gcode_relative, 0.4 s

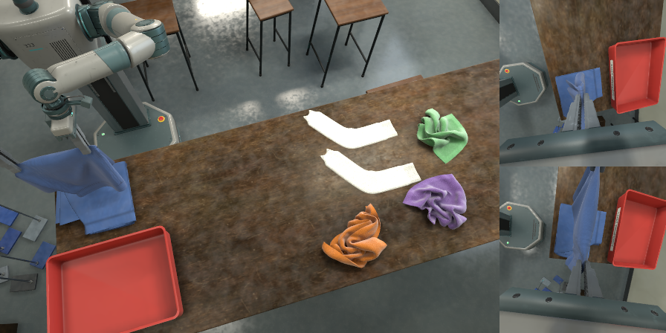R 648 -103 336, 17 9 -98, 98 0 17, 7. L 648 119 336, 17 -8 -98, 98 0 17, 7. Base. Camera 1253 529 1238, -40 8 -91, 27 96 -4

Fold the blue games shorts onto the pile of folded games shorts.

T1 G91 G1 X0.0 Y0.0 Z0.0 A0.0 B0.0 C0.0 S4.3
T2 G91 G1 X0.0 Y0.0 Z0.0 A0.0 B0.0 C0.0 S5.3
